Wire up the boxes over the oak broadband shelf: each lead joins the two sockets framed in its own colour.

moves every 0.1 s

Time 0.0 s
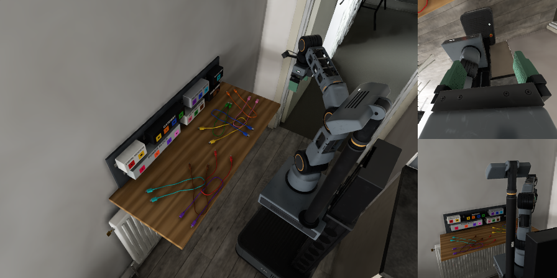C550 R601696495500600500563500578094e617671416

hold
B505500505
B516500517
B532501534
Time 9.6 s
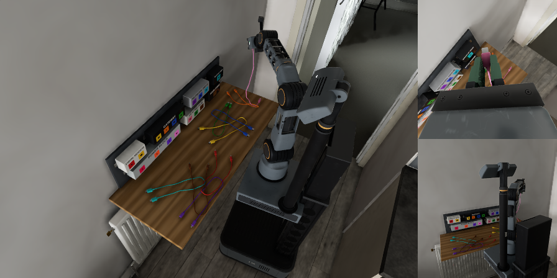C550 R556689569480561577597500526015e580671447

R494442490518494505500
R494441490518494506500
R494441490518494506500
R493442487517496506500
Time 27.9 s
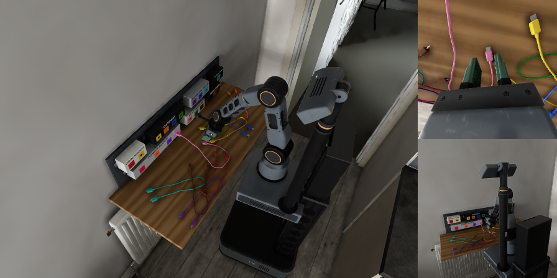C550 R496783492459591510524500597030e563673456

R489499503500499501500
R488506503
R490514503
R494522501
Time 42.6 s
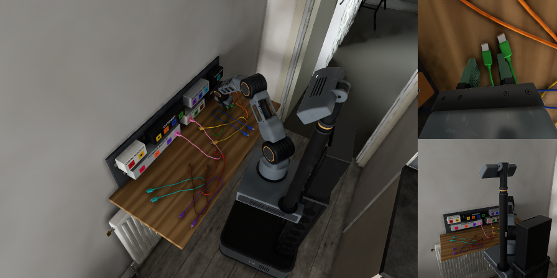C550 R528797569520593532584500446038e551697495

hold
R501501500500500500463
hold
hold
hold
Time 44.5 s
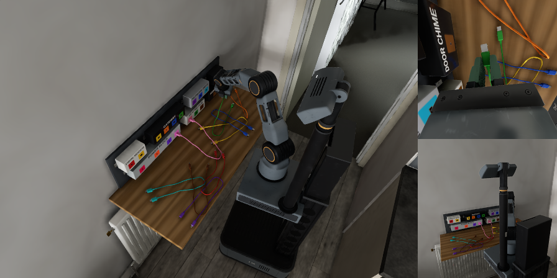C550 R525767562513592536594500466014e558683481

R501446490500482500500
R501447489500482500500
R500447489500481500500
R500447489501481500500
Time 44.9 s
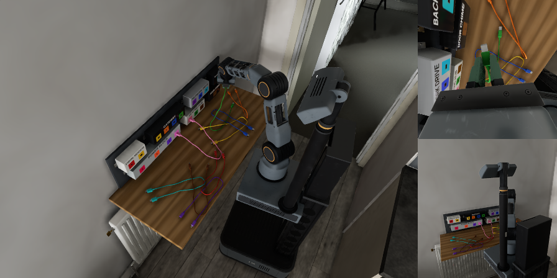C550 R525745557503592539600500493014e566676469

R500449488504483500500
R499453486508485500500
R495467477508485500500
R491484468505484500500
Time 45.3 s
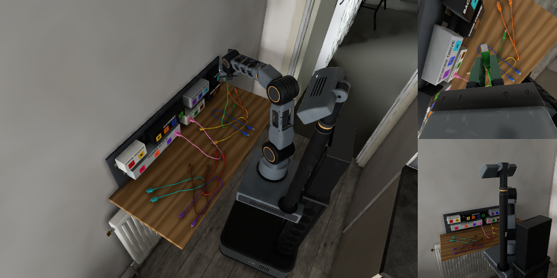C550 R524728550493588547599500515014e573672457

R490506467498484499500
R489523470493484498500
R489537474493483498500
R488543475496482499500
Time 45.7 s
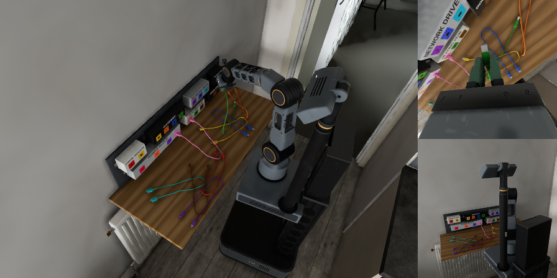C550 R520739537484591538592500539014e576671451

R487545476499482500500
R485547478500481501500
R482549481500481501500
R480549485500481500500
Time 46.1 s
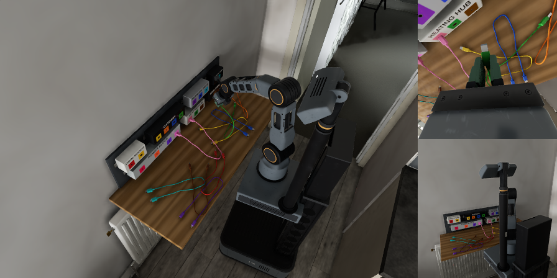C550 R513758528474591533579500562014e574671453

R476548494500481500500
R473545503500482501500
R471539510500483501500
R471530513501485501500
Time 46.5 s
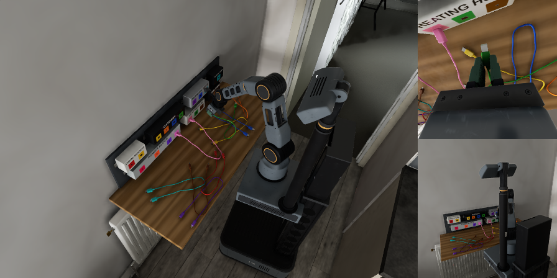C550 R502776530467591525561500579014e563676465

R475518511501489501500
R480507507500493501500
R488500504
R496499502500499500500
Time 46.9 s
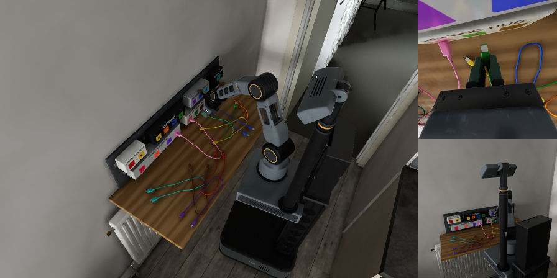C550 R495779533464591523553500584014e556680472

hold
R500500500
hold
R500500500
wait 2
R497501498
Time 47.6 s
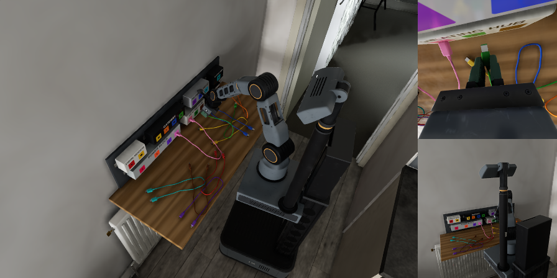C550 R495779533464591523554500584014e556680472

R494503497
R491504497
R490504497
R491502499
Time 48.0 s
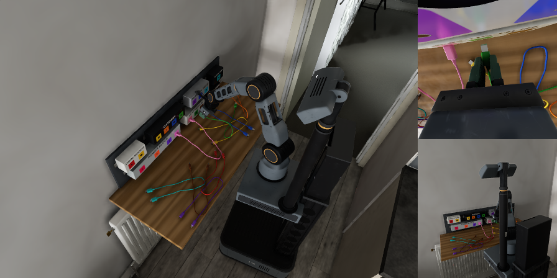C550 R492781531464591523553500585014e554681472

R492501501
R494500503
R496500502
R497500502
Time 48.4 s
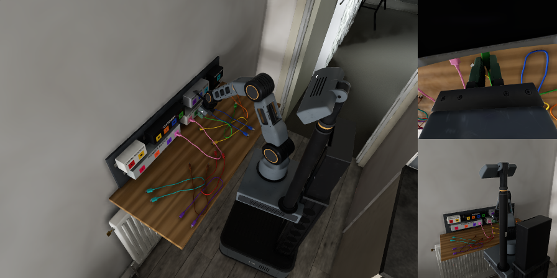C550 R489781532464591523554500584014e553681473

R496500502
R495500503
R494501504501500501500
R493501504
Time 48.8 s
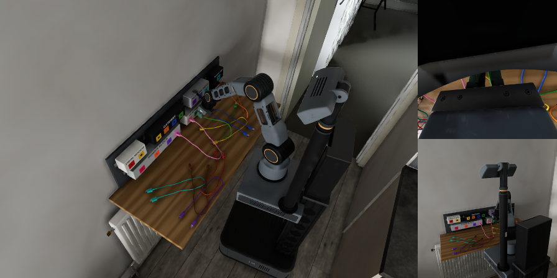C550 R488781533464591523554500584014e552682474

R493501504
R491500505
R489501506501500502500
R488501507
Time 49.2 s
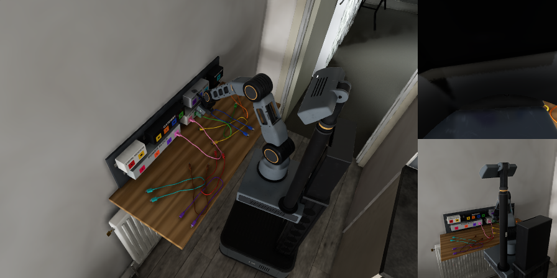C550 R487781534464590523554500584014e551683474

R489501506
hold
hold
R493501504
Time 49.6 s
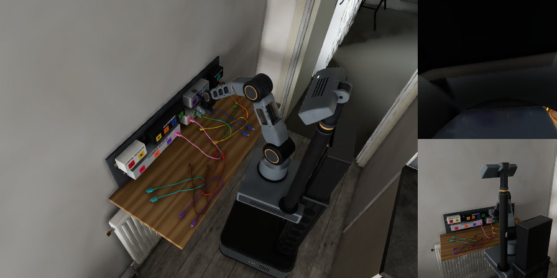C550 R487781534464591522554500584014e551683475

R497501501501500501500
R500500500
R502500499
R502500498500500500500
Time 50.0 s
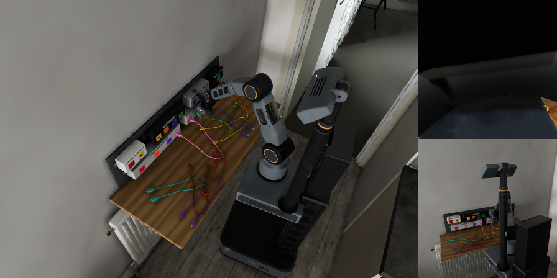C550 R487781534464590523554500584014e552682474

hold
hold
R500500500500500500500
hold
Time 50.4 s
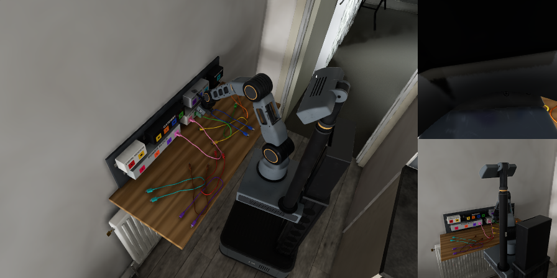C550 R487781534464590523554500584014e552682474

hold
hold
R501500500500500500510
hold
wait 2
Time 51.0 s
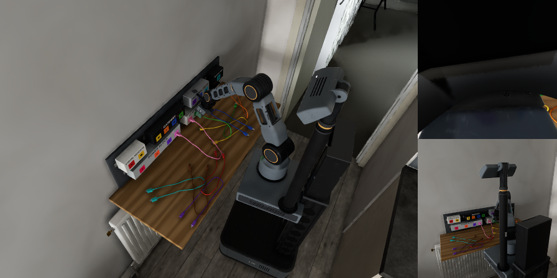C550 R487781534464590523554500584022e552682474

hold
hold
R500499499500500500506
R503492497
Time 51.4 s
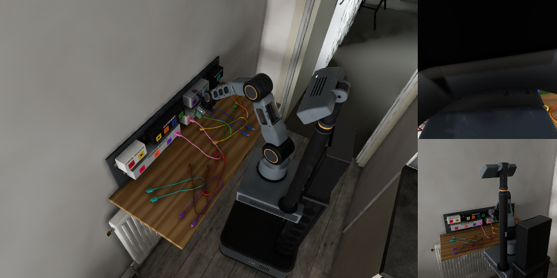C550 R488781534464590523554500584030e552682474

R507483495
R514472494
R521466495
R526474503499506500500
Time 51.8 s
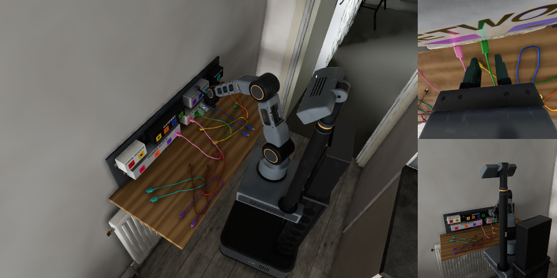C550 R493771531464590523554500584030e559677468

R528490513499513500500
R527503520500518499500
R526508521500519499500
R525509520500520500500
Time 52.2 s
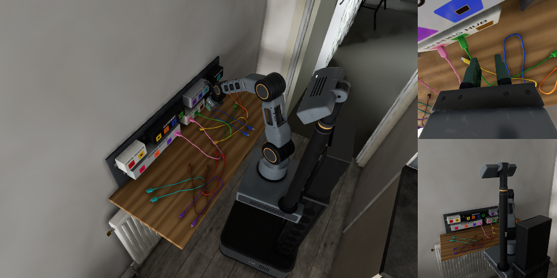C550 R503769537469591529569500573030e563676467

R524509521500520500500
R525509521500519500500
R525508521500519500500
R525509520500520500500
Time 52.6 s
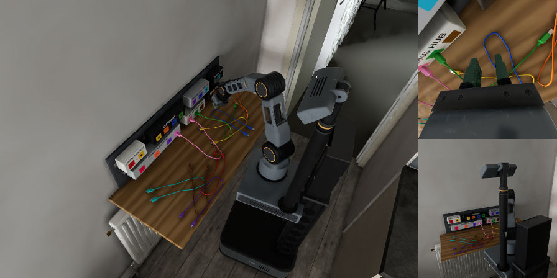C550 R513772545478591536586501551030e563677471

R524509520501520499500
R524509520501519499500
R525508520500519500500
R525508520500519500500
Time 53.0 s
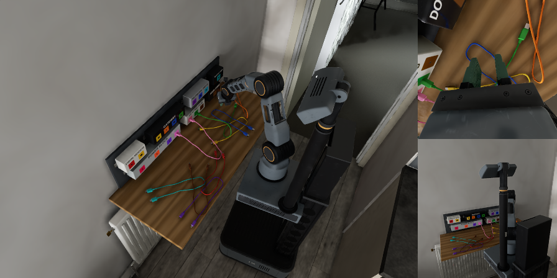C550 R524777555490591541597500522030e563679475

R525508519500520500500
R525509519500520500500
R525508519500519500500
R523508518500518500500
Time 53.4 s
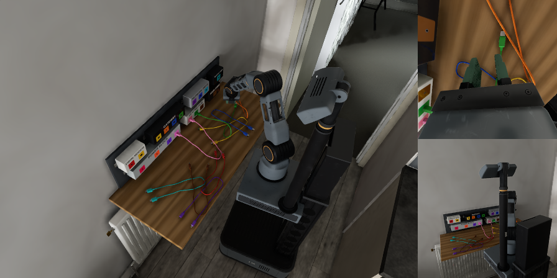C550 R535780563502591542600500495030e563682481

R520507515501516500500
R517507512501512500500
R514506509500509500500
R509504506
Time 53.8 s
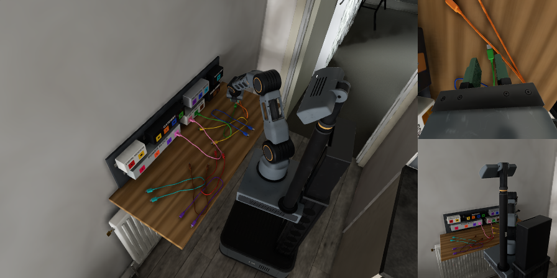C550 R542783568510591541597501476030e563685486

hold
hold
hold
hold
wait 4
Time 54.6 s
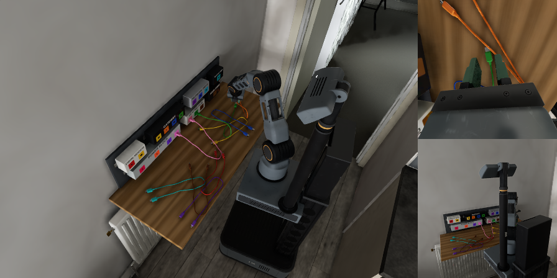C550 R543784569510591541597500475030e563685486

hold
R499500500
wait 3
R500505499500499499496
R500511498500498499500
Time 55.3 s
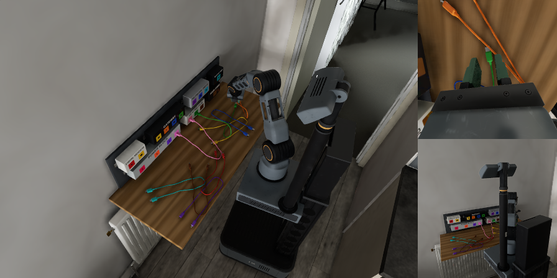C550 R543784569510591541597500475030e563685487

R499516497499497500500
R499518498499497500500
R500518499500498500500
R500517499
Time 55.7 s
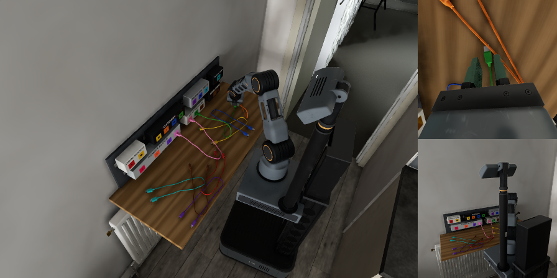C550 R543791568509591541598499479026e562688489

R500514499
R500511500
R500508500
R500505500
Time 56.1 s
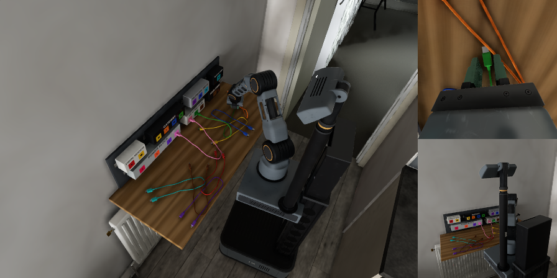C550 R543796567509591541598500479026e561690492

hold
hold
R500502500500500500475
hold
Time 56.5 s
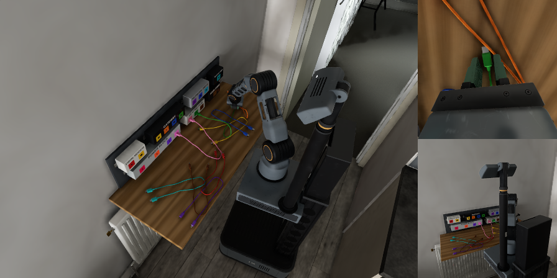C550 R543796567509591541598500479026e561690492

R499502500
hold
hold
hold
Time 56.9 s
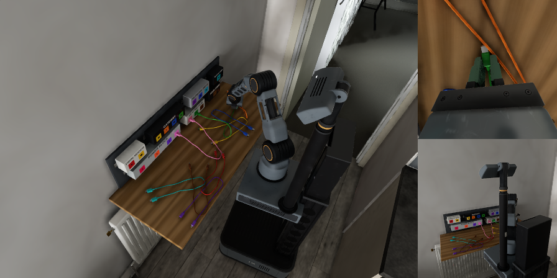C550 R542796568509591541598500479014e561690492

R502502500
hold
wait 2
R501492499
R501480498499499500500
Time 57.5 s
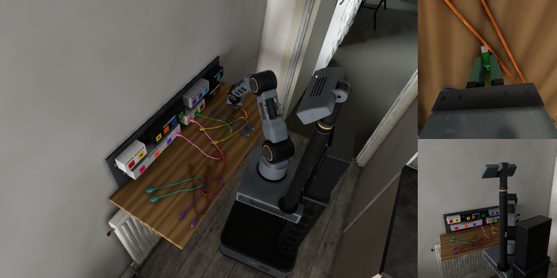C550 R542796567509591541598500479014e561690491

R495468495500493500500
R488463488500488500500
R478467478500484500500
R470475468500482500500
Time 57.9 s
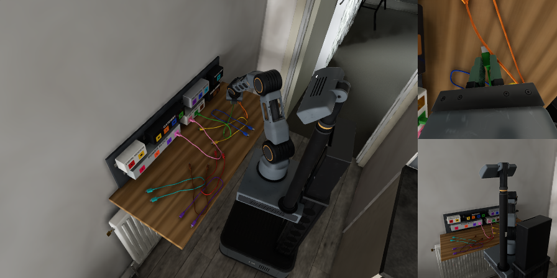C550 R538782563503591542600500494014e564682482

R464481463500481500500
R463483462500481500500
R463485462500481500500
R464485462500481500500
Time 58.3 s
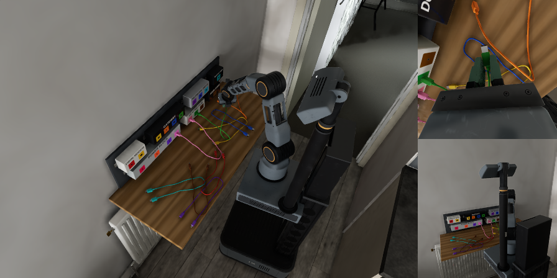C550 R523774547492590542598499521014e564677470

R464485462500481500500
R464484462499481500500
R463485461499481500500
R463485462500481501500
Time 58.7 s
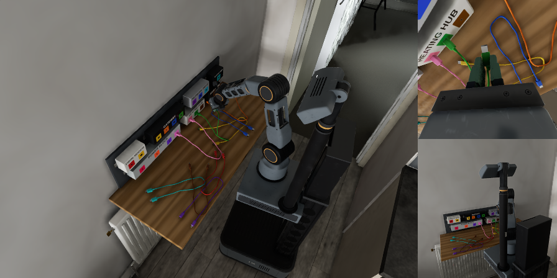C550 R510769533482591539590499543014e565674461

R463484462500481501500
R464484461500481500500
R463484461500480500500
R463484462499481501500
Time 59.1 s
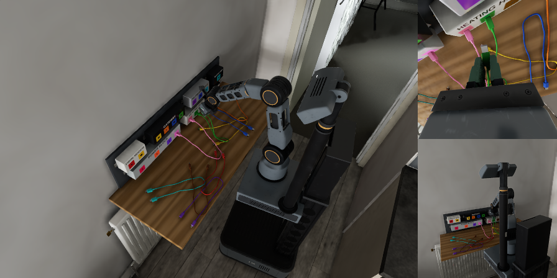C550 R493761515471590532573499569014e566673455

R465485466499482501500
R468487472500484500500
R473491483500489500500
R478494493499493500500
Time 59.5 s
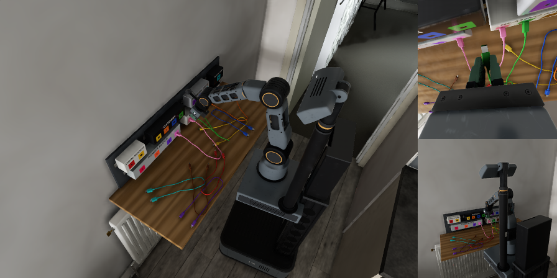C550 R480756504465590525556499583014e564673454

R488497499
R495499500500499501500
hold
hold
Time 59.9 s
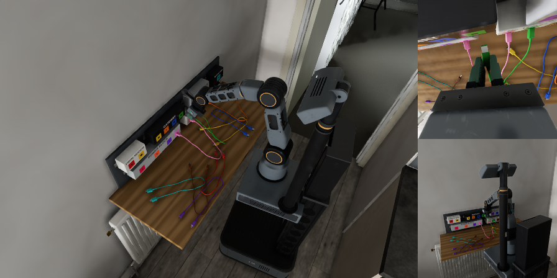C550 R477755504464590523554500584014e562673454

hold
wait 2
R497501499
R493502498
R490503498500500499500
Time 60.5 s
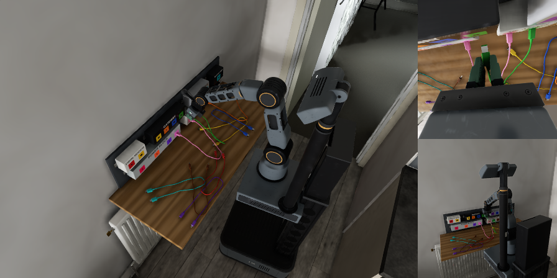C550 R476756503464590524554500584014e561674455

R490503498
R491502500
R493501501
R494500502
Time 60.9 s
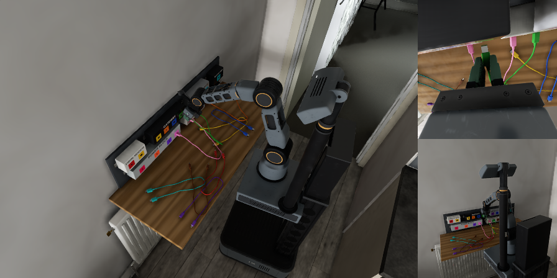C550 R472757503464590523554499584014e558675456

R496500502
R497500502
R497500503
R496500503500500501500
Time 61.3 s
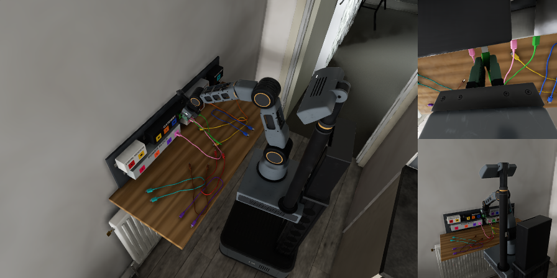C550 R470756504464590523554499584014e557675456

R494500504
R494500504
R494500504
R493500505501500501500
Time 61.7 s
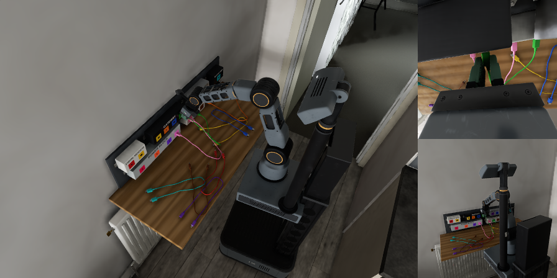C550 R469756505464590523554500584014e555676457

R491501506501500502500
R492500506
R491500506
hold
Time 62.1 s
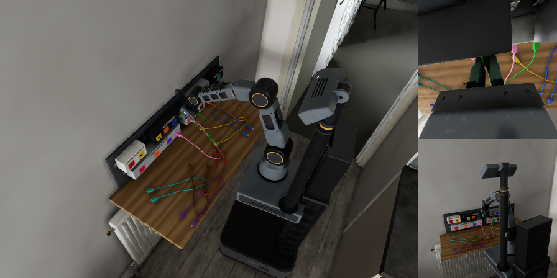C550 R468756505464591523554500584014e554676458

hold
R494500504
R497500502501500501500
R500500500
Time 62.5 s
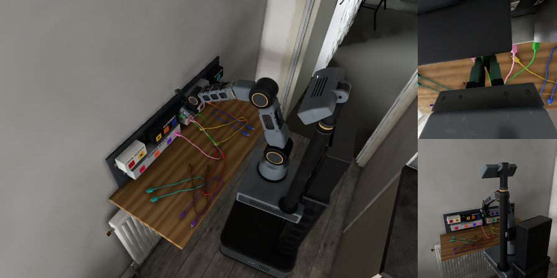C550 R468756505464591523554500584014e555676458

R502500499500500500500
hold
R502500499
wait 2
R500500500500500500500
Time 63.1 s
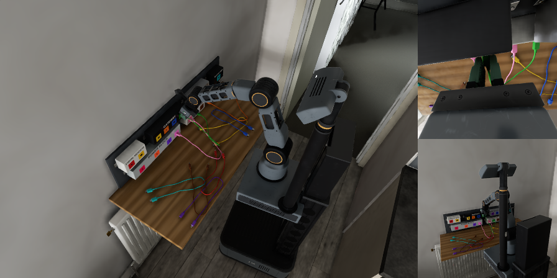C550 R468757505464590523554500584014e555676457

hold
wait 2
R501500500500500500510
hold
hold
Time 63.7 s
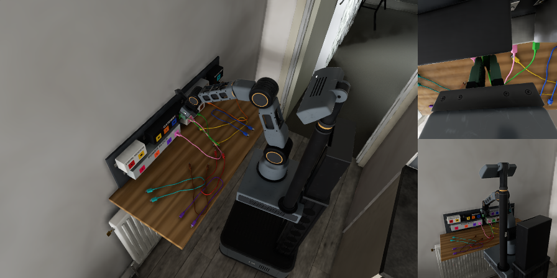C550 R468757505464590523554500584014e555676457

hold
hold
hold
R502497498500500500506
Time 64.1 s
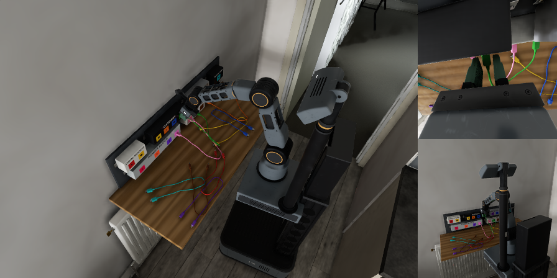C550 R468757505464590523554500584024e555676457

R508492493
R513487484500498500500
R514485471500493499500
R510487459500487499500
